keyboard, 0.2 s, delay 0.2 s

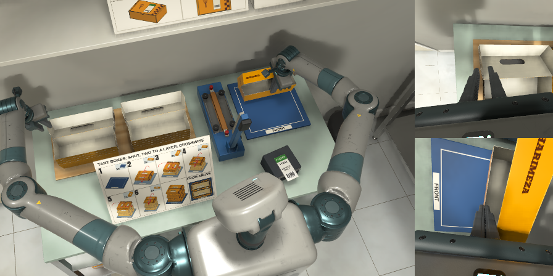R 332 1459 1034, -5 99 13, -28 -14 95, 1. L -583 1407 803, 7 95 29, 91 -18 38, 22. Base. Camera 1578, 3 88 48, 100 -3 0

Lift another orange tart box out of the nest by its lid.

R> x1 L> s1
